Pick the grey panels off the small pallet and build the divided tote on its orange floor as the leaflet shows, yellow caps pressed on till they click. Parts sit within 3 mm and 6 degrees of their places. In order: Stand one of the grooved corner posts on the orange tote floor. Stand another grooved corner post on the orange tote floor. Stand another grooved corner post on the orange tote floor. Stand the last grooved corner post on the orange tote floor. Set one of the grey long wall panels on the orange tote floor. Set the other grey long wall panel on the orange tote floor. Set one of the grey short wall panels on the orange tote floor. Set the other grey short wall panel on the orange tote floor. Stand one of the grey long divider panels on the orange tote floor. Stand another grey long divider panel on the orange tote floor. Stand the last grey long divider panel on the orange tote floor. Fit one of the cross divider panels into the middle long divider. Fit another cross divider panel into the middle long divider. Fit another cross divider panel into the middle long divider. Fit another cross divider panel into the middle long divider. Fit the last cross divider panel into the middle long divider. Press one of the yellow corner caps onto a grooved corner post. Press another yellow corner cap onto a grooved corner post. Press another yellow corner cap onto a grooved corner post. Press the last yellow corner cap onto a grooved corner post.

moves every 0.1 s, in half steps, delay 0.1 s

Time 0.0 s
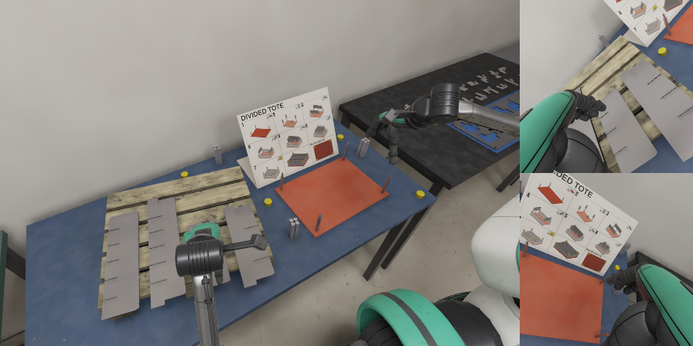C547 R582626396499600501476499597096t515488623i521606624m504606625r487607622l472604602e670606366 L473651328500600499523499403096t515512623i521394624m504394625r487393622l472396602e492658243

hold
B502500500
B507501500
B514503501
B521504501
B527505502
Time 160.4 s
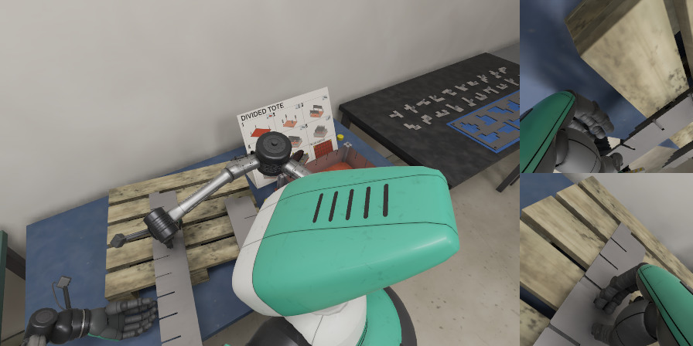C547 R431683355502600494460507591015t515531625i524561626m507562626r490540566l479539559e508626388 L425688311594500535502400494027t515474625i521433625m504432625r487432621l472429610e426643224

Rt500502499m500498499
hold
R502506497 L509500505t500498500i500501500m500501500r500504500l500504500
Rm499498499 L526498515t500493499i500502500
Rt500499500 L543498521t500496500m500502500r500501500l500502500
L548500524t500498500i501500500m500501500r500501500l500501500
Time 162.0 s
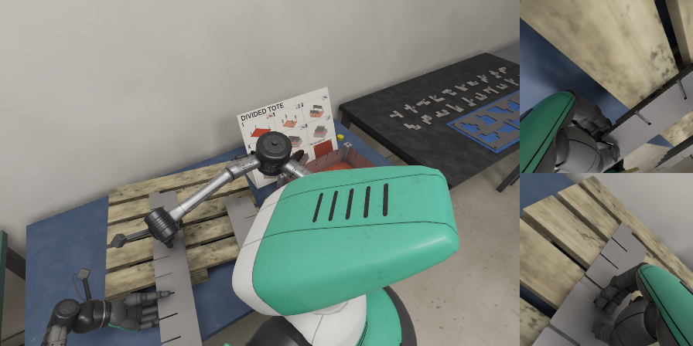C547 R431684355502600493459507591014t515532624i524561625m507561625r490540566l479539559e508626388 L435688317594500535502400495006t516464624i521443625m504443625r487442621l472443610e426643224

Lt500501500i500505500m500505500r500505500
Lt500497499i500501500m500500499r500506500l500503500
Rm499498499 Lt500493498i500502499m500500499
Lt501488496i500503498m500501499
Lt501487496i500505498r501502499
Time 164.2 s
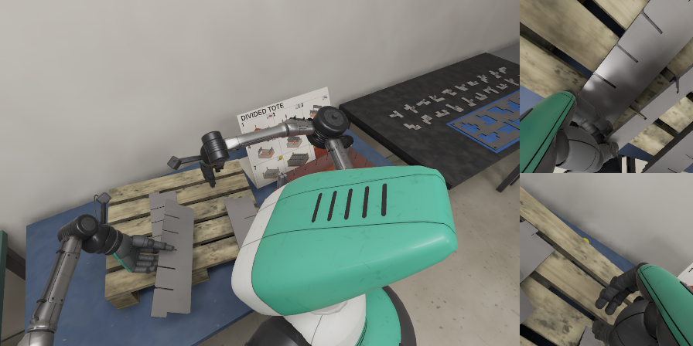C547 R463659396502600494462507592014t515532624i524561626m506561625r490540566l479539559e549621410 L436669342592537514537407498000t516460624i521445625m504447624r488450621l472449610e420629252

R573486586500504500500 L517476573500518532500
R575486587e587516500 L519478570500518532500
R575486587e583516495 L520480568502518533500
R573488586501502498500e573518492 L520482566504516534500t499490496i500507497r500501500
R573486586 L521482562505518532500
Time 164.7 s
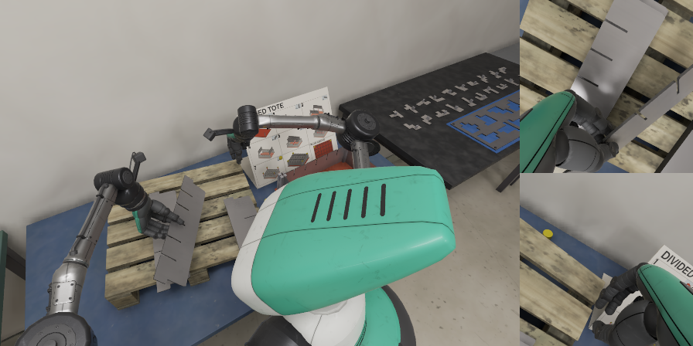C547 R482656418502600494464507593014t515532624i524561626m506561625r490540566l479539559e572626411 L439664361578562499562422491000t516460624i521445625m504447624r488450621l472449610e425619274

R573486586501504498500 L523486558505518532500
R573486586 L524486556507518533500
R573488586 L526488556507518533500
R573488586502502501500 L526490551508518532500e540472543
R558490569 L528492548509518533500
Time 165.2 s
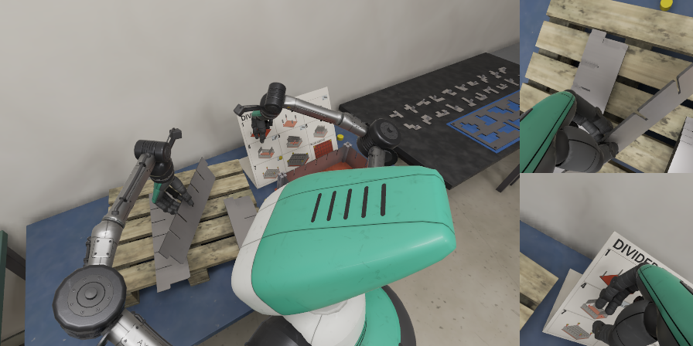C547 R501652441503600494466507594014t515532624i524561626m506561625r490540566l479539559e588632408 L444661376556583491579444476000t515460624i521446625m504447624r488449622l472449610e435613289

R531492535 L528492545512518532500
L529494543512518532500
L528496541513518530500
L531496540513518530500
L532498538513518530500
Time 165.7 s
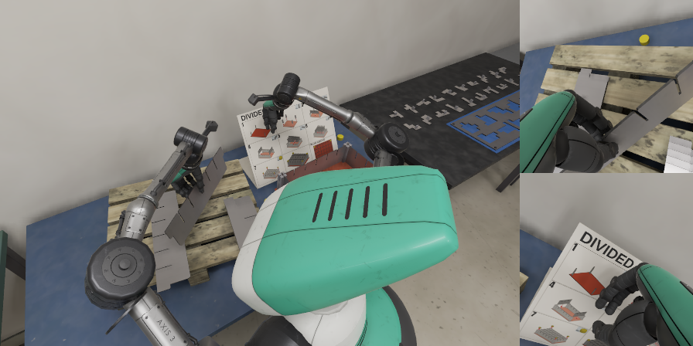C547 R509651450503600495467506594014t515532624i524561626m506561625r490540566l479539559e592633407 L450660388528596492586471459000t515460624i521446625m504447624r488449622l472449610e444607297

L532498536515518531500
L531498535516518529500e521496516
L524498527512514523500e513504514
L513500514t500491497i499506498m500503499r500502499
L503498502503502504500
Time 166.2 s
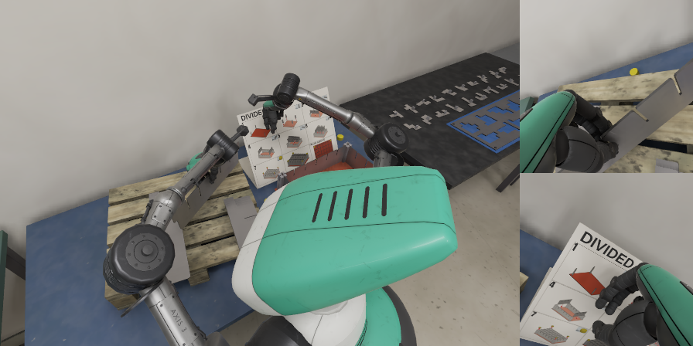C547 R509651450503600495467506594014t515532624i524561626m506561625r490540566l479539559e592633407 L456660398502600500583498444000t515460624i521446625m504447624r488449622l472449610e450606302

L501498498
hold
L500484500e495504497
L500460500e492512502
L500454500e492514502
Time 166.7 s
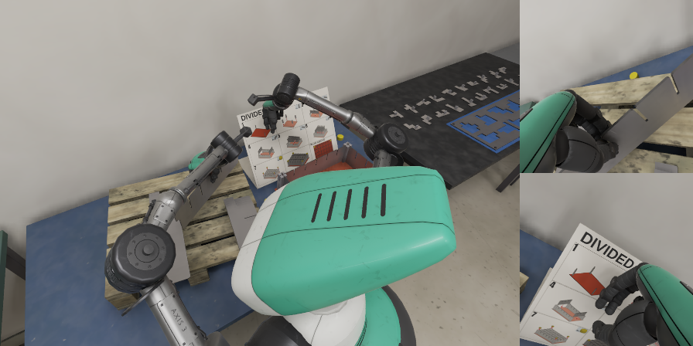C547 R509651450503600495467506594014t515532624i524561626m506561625r490540566l479539559e592633407 L457659398500600501582500443000t515460624i520446625m504448624r487450621l472449610e450606303

L500474500e497506501
L500492500
hold
R501500498
B500499497
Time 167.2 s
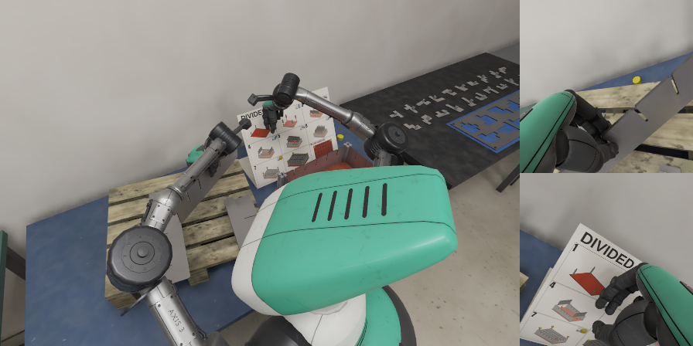C547 R509651450503600495467506594014t515532624i524561626m506561625r490540566l479539559e592633407 L457653398501600501582500443000t515460624i520446625m504448624r487450621l472449610e449608303

B498494486
B496486472
L508498502500500500500 B494478457
B492472444
B490467434
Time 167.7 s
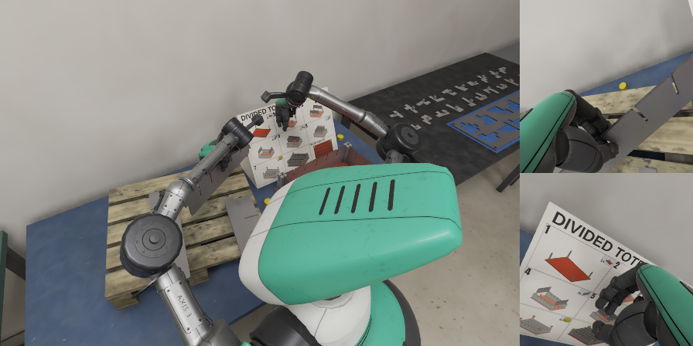C547 R524651454503600495474506596014t515532624i524561626m506561625r490540566l479539559e605633406 L469654407501600502578500437000t515460624i520446625m504448624r487450621l472449610e455608312

L503496499 B488464428
B488463424
Lt499491497 B488463423
B489464427
B489467434
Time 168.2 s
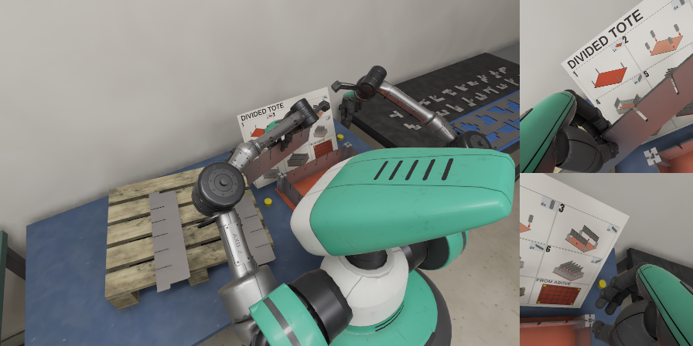C547 R585651463501600494500506600014t515532624i524561626m506561625r490540566l479539559e650633395 L519654431501600501560500420000t515460624i520446625m504448624r487450621l472449610e481608343

B491472444
B493478456
B496486471
B498494486
hold
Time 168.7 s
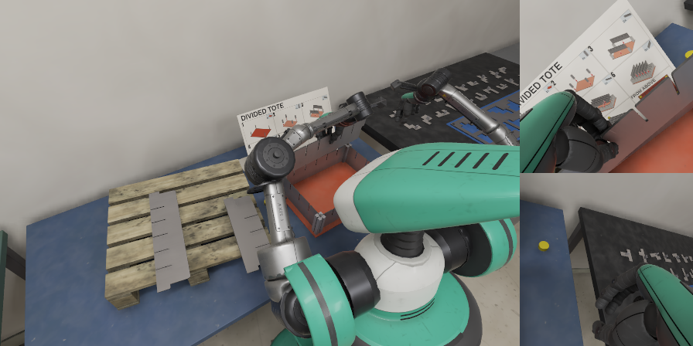C547 R629651459499600494518506598014t515532624i524561626m506561625r490540566l479539559e680633381 L559653440501600501544500410000t515461624i520446625m504448624r487450621l472449610e504608360

hold
hold
hold
L504518500500502500500e493518508
L502538501e488536514
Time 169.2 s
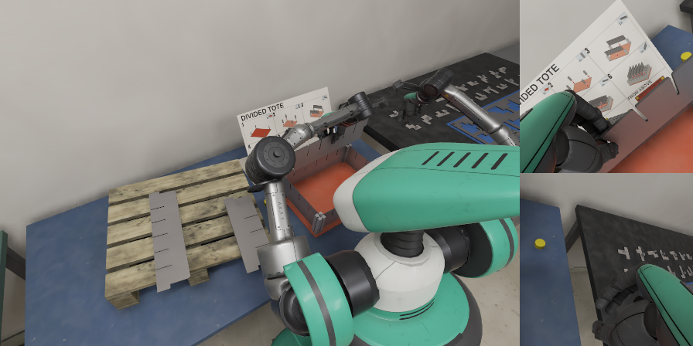C547 R629651459500600494518506598014t515532624i524561626m506561625r490540566l479539559e680633380 L559654440501600501543500410000t515460624i520446625m504448624r487450621l472449610e505608361

L500550500503504499500e483548518
L500550500e482544515
L502550501503504499500e489538512
L504544500e494522506
L503530499e498512503
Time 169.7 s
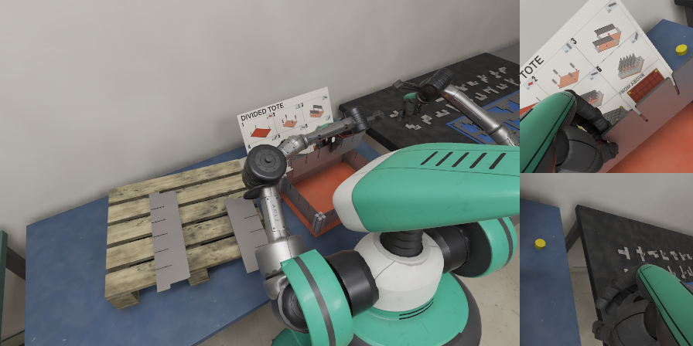C547 R629651459500600494518506598014t515532624i524561626m506561625r490540566l479539559e680633380 L559666441501600502541501409000t515461624i520446625m504448624r487450621l472449610e501618364

L501510498
hold
hold
hold
hold
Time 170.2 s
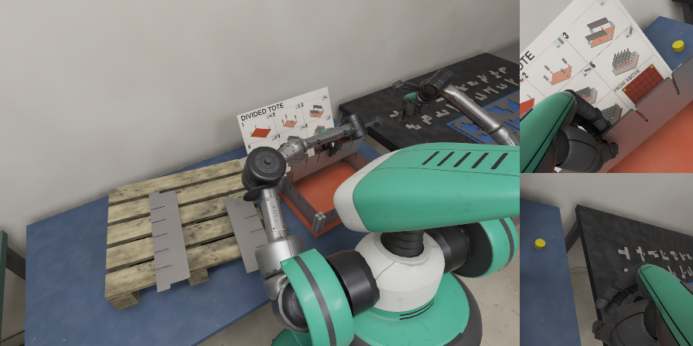C547 R629651459500600494518506598014t515532624i524561626m506561625r490540566l479539559e680633380 L559670441501600502541501409000t515461624i520446625m504448624r487450621l472449610e501619365

Lt499491497i500506498m501503498
L501496498
hold
hold
hold
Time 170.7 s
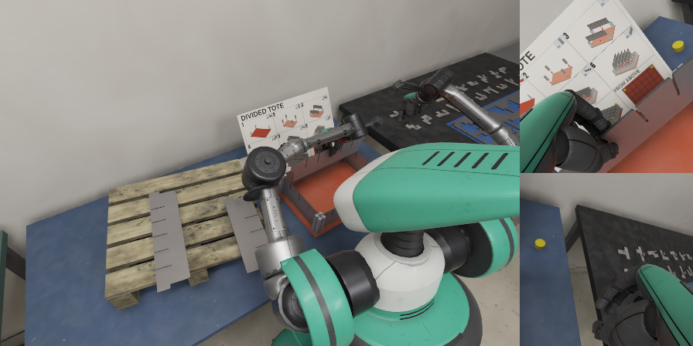C547 R629651459500600494518506598014t515532624i524561626m506561625r490540566l479539559e680633380 L559670440501600502541501409000t515461624i521446625m505448624r487450621l472449610e501619365

L500508500
L497518501
L498530499
L498534499501500498500
L498542499
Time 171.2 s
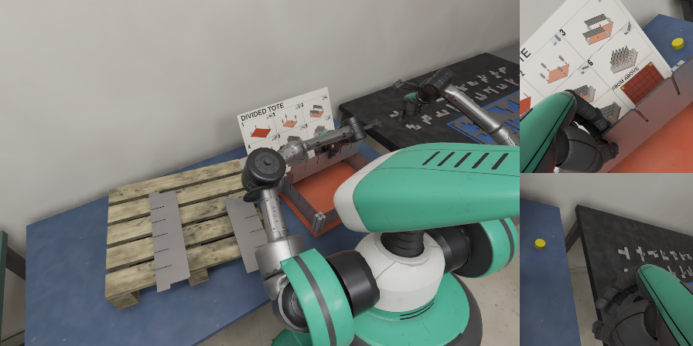C547 R629651459500600494518506598014t515532624i524561626m506561625r490540566l479539559e680633380 L559674441501600502540501409000t515461624i521446625m505448624r487450621l472449610e501621365

L498546499
L501544498
L501536498
L500528500
L500518500
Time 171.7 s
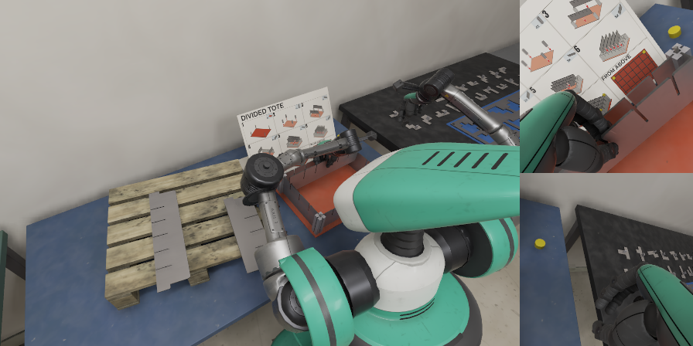C547 R629651459500600494518506598014t515532624i524561626m506561625r490540566l479539559e680633380 L559685440502600502540501409000t515461624i521446625m505448624r487450621l472449610e500626366

L501508498
hold
hold
L500498500
L500502500
L501518498
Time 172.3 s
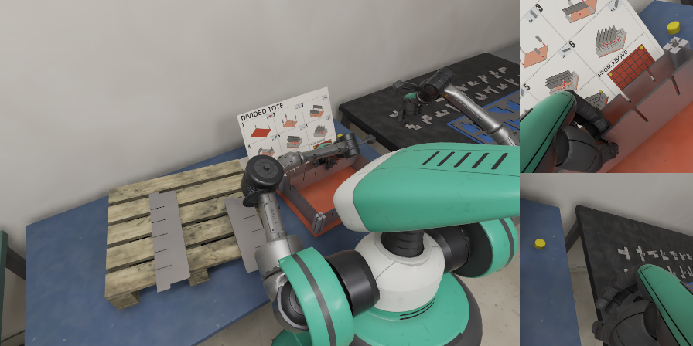C547 R629651459500600494518506598014t515532624i524561626m506561625r490540566l479539559e680633380 L559688441502600502540501409000t515461624i521446625m505448624r487450621l472449610e500628367

L501534498e498530503
L500534500e498532503
L500524500498500499500
hold
L501502498
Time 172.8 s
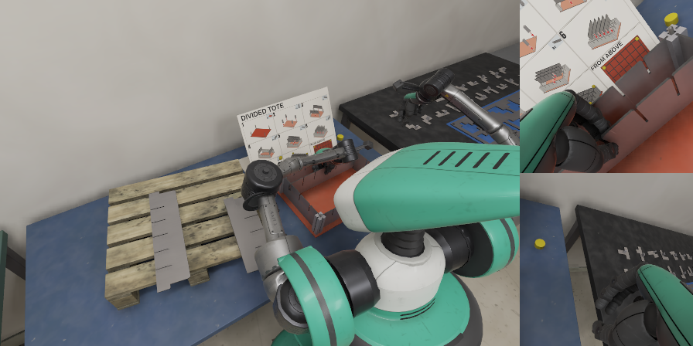C547 R629651459500600494518506598014t515532624i524561626m506561625r490540566l479539559e680633380 L559695441502600502540501409000t515461624i521446625m505448624r487450621l472449610e500633367

hold
hold
R500474500 L500498500t500495499i500503499m500501500
R500454500 L500492500t500501500i500501500m500501500r500501500e497508501
R498462499 L500456500i500499500m500499500r500499500l500499500
R499486497 L500418500t500501500i500498500m500498500r500498500l500498500
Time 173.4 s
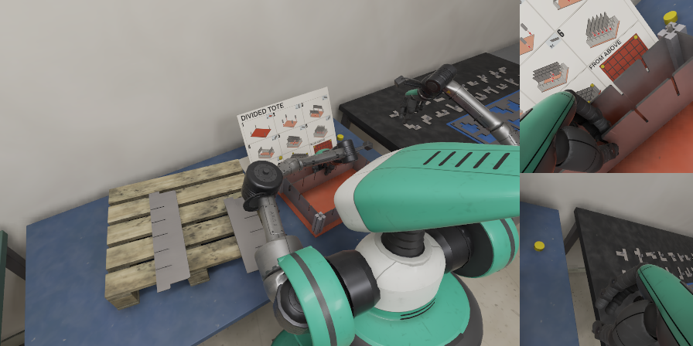C547 R629646459500600494518506598014t515532624i524561626m506561625r490540566l479539559e679632381 L559695441502600501540501409000t515462625i521446626m505448624r487450621l472449610e500634367

L500392500t500501500i500497500m500497500r500497500l500497500
L501398498t500503500i500496500m500496500r500495500l500495500
L501434498t500507500i500493500m500493501r500493499l500489500
Lm500493501r500492500l500491500
Lr500492501l500494500
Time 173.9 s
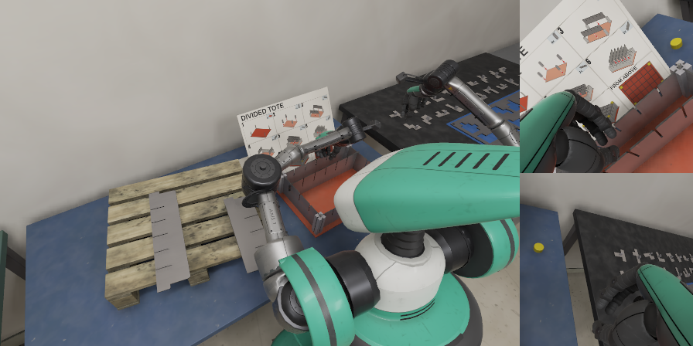C547 R629645459500600494518506598014t515532624i524561626m506561625r490540566l479539559e679631382 L559673440502600502540501409010t515466625i521440625m505442624r487445621l472442609e500626366

Ll500496500
hold
Lm499499500r500499500
hold
R503498499
hold
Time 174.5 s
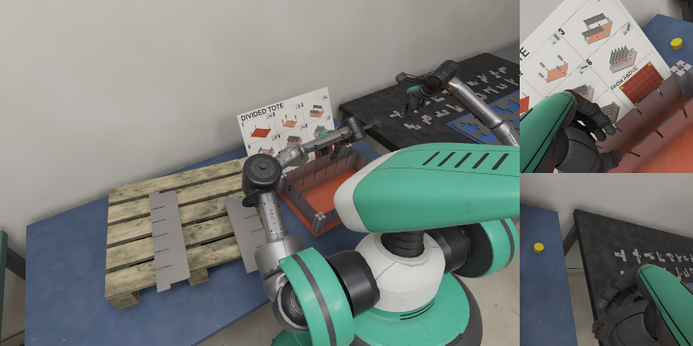C547 R629645459500600494518506598014t515532624i524561626m506561625r490540566l479539559e679631382 L559673440502600501540500409018t515470625i521437625m504437625r487437622l472434609e500626366

hold
hold
B500502503
B502506513
B503512528
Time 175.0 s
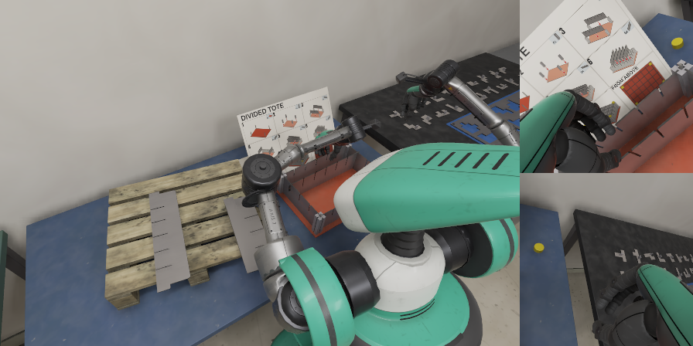C547 R629645459500600494518506598014t515532624i524561626m506561625r490540566l479539559e679631382 L558673440502600501541500409018t515470625i521437625m504437625r487437622l472434609e500626366

R491498500 L493498501500500500500 B504519542
L491500500 B505526555
B507530565
B507533573
B507535576
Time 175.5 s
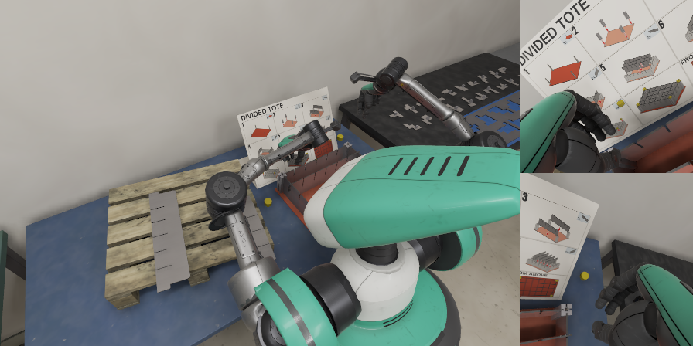C547 R586645464501600494499506600014t515532624i524561626m506561625r490540566l479539559e654631395 L521673432501600502557500418018t515470625i521437625m504437625r487437622l472434609e479626351

B506535576
B506533574
B506531568
B506527558
B505521546
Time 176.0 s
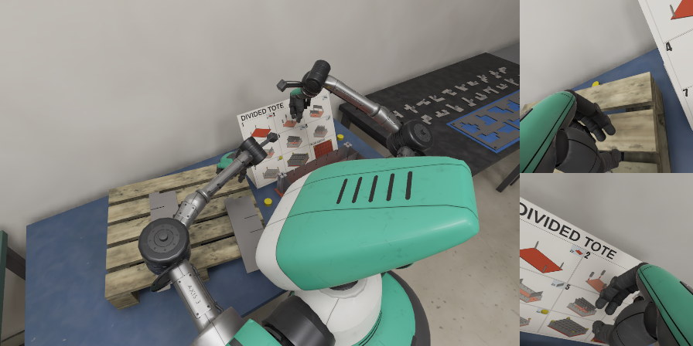C547 R527645456503600495474506596014t515532624i524561626m506561625r490540566l479539559e609631408 L472673409501600502576500435018t515470625i521437625m504437625r487437622l472434609e452626319

B503514532
B502507516
hold
hold
hold
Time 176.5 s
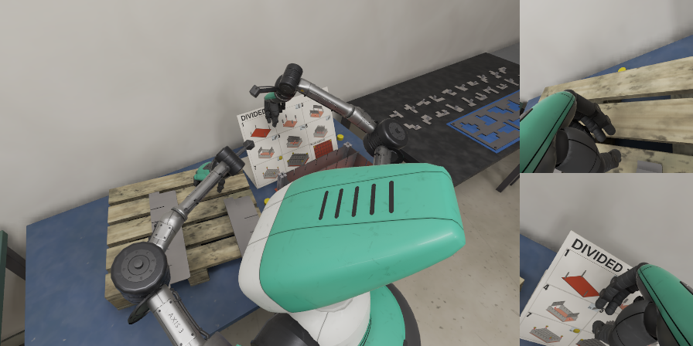C547 R510645451503600495467506594014t515532624i524561626m506561625r490540566l479539559e592631409 L459673400501600502581500441018t515470625i521437625m504437625r487437622l472434609e444626306

hold
hold
hold
hold
R463510480 L485498473498494487500t500503500i500497500m500497500r500496500l500497500
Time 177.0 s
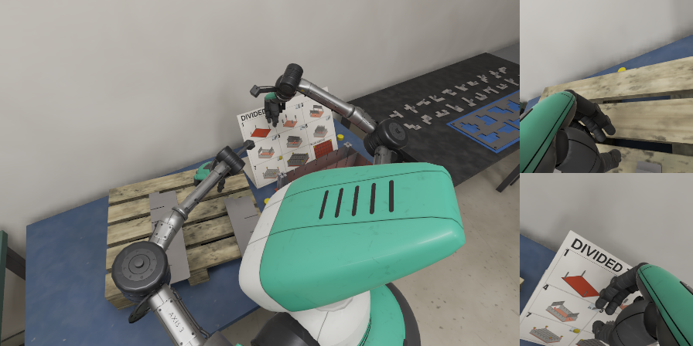C547 R510645451503600495467506594014t515532624i524561626m506561625r490540566l479539559e592631409 L459673400501600502581500441018t515470625i521437625m504437625r487437622l472434609e445626306

R424518456 L469498444497488473500t500504500i500495500m500495500r500495500l500495500
R399524442 L457498428496484466500t500504500i500496500
R399524442 L457498426495484463500e448516432
R405524445 L460498428494486465500
R408524447e425480507 L464498430494486465500
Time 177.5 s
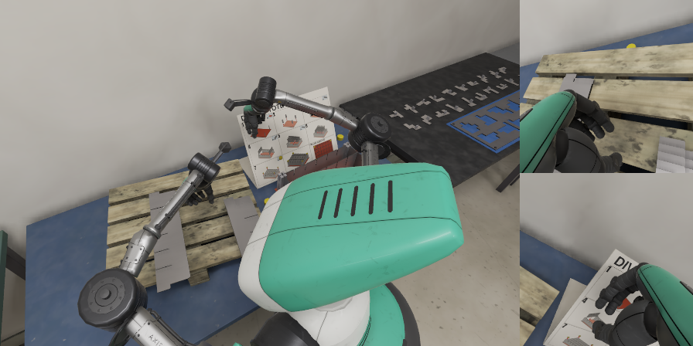C547 R490650440503600495467506594014t515532624i524561626m506561625r490540566l479539559e580629412 L452673385525597501584479450027t515474625i521432625m504432625r487432622l473429609e434630295

R406524446 L464498430494486465500
R405524445 L462498429493484464500
R405524445 L460500428493484464500
R405524445 L460500428494486465500
R406524446 L462500429494486465500e483520424
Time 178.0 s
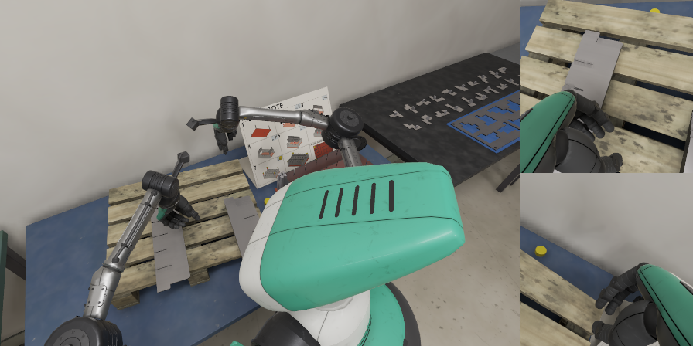C547 R466656426503600494466506594014t515532624i524561626m506561625r490540566l479539559e559625413 L444673367553584503579451463028t515474625i521432625m504432625r487432622l473429609e425636277

R406524446 L465500428494486465500e488516427
R406522446 L465500428494484465500
R405524445 L463502427494486465500
R405524445 L462502429494486465500
R406526446 L462502429494486465500
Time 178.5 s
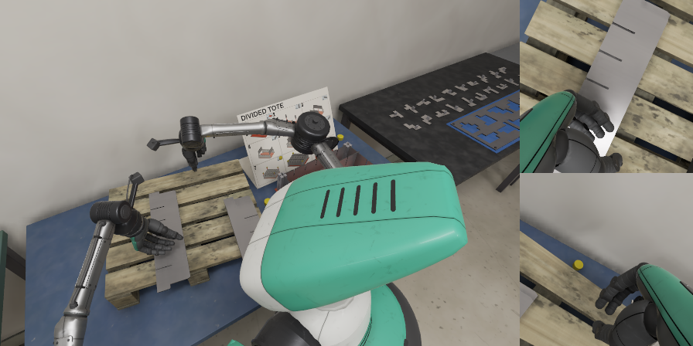C547 R441663412503600494466507594014t515532624i524561626m506561625r490540566l479539559e535624407 L436672349576564508564427475028t515474625i521432625m504432625r487432622l473429609e422641258

R408524447501502503500 L465502428494486465500
R413526450 L465500428493486467500
R431532460 L466502429493486467500
R449540472 L466502429496486466500
R471548486 L466502429496486466500e512506449
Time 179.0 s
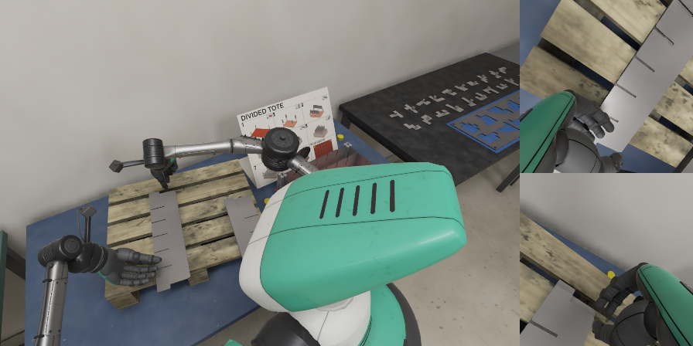C547 R420671400503600494467507594014t515532624i524561626m506561625r490540566l479539559e513627393 L427672331590539518541410486028t515474625i521432625m504432625r487432622l473429609e423646242

R486548492 L469500432495486468500e512500454
R497534498 L480500457496492479500
hold
hold
L502500501500500500500
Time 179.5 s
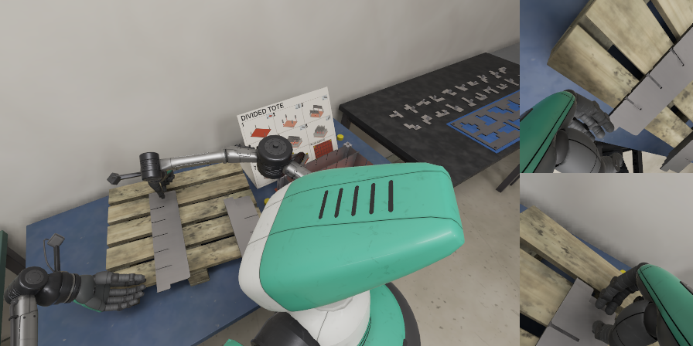C547 R416679399502600494467506594014t515532624i524561626m506561625r490540566l479539559e509631390 L422671320594522525525404490028t515474625i521432625m504432625r487432622l473429609e426647233

R501502503 L502502497499498497500
R495520513 L501508478498494487500
R491538525 L502518460496490477500
R491534520 L504528456496488475500
R498516508 L506532464497490476500
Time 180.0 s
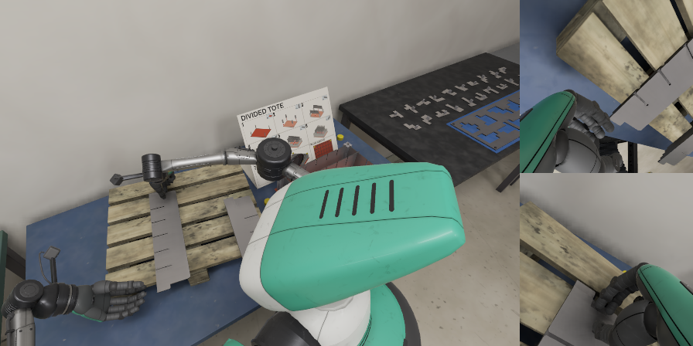C547 R415684402502600494467506594014t515532624i524561626m506561625r490540566l479539559e509633390 L422674315595512529515401493028t515474625i521432625m504432625r487432622l473429609e427648229

R506506490 L507540479497492480500
R511506476 L508548490497494485500
R513504459501498498500 L510556508
R517504448499496497500t500497501 L511558517499498497500
R521504438t500496501 L507540516
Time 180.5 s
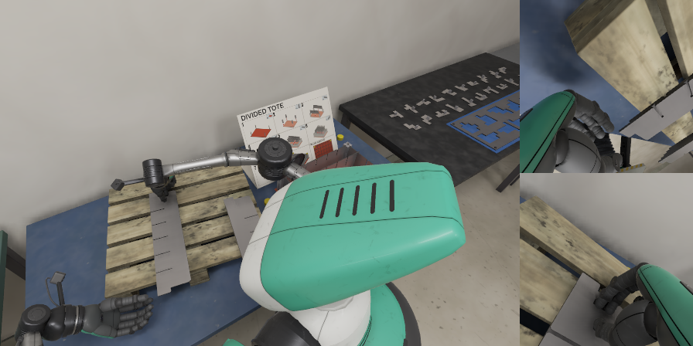C547 R417684397502600495467506594011t515535623i524561626m506562625r490540566l479539559e509633391 L424685312594501534502400495028t515474625i521432625m504432625r487432622l473429609e429652225

R521504436498496499500m501499500
R521504436t500495501i500499499 L500500500500500500500
R523504437498496499500
R523504437t499495501
R523504437499496497500t499495502
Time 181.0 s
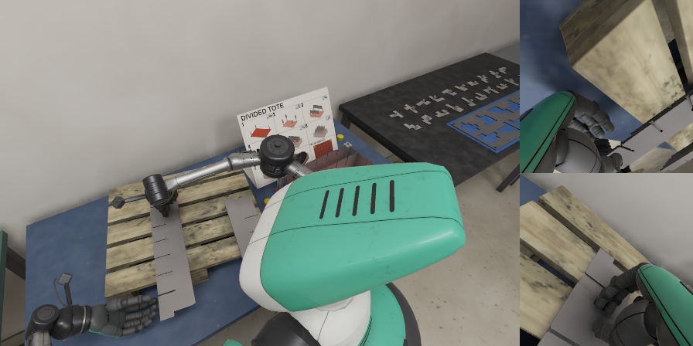C547 R422684382502600494464506593012t516534624i524561625m507561625r490540566l479539559e511632392 L425689313594500535502400495028t515474625i521432625m504432625r487432622l473429609e429654227

R521504436499496497500
R521506436m499500500
R521506436500496500500i500501500
R521506436500494500500t499495501
R523506437
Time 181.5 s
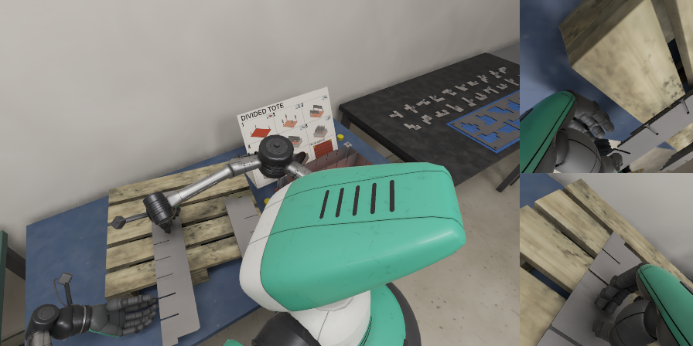C547 R427684367502600494461506592013t515534625i524561625m506562625r490540566l479539559e510631391 L425689313594500535502400496028t515474625i521432625m504432625r487432622l473429609e429654227

R521506441499496497500
R515506460
R508506482m500498500
R503506495t500495500i500500501
hold
